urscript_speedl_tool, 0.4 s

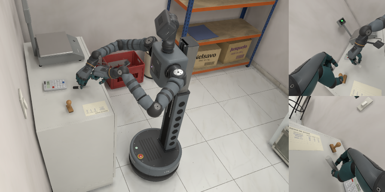R -302 1123 1315, -26 96 -12, -37 -21 -90, 6, tips 16 30 124, 16 57 126, 7 45 65, -10 43 58, -22 41 52. L -188 959 1194, -37 91 17, 83 41 -38, 22, tips 15 -21 124, 15 -73 125, 7 -44 74, -10 -40 66, -21 -39 59. Camera 2011, 6 66 75, 100 -9 0

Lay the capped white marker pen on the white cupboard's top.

speedl(in_tool([0.014, -0.021, 0.070, 0.17, -0.67, -0.72]), a=5) # right
rq_move(255) # right
set_thumb([0.000, 0.000, 0.000]) # right
set_index([0.000, 0.000, 0.000]) # right
set_middle([0.000, 0.000, 0.000]) # right
set_ring([0.000, 0.000, 0.000]) # right
set_little([0.000, 0.000, 0.000]) # right
speedl(in_tool([0.000, 0.001, 0.000, 0.00, 0.00, 0.00]), a=5) # left
rq_move(197) # left
set_thumb([0.000, 0.000, 0.000]) # left
set_index([0.000, 0.000, 0.000]) # left
set_middle([0.000, 0.000, 0.000]) # left
set_ring([0.000, 0.000, 0.000]) # left
set_little([0.000, 0.000, 0.000]) # left
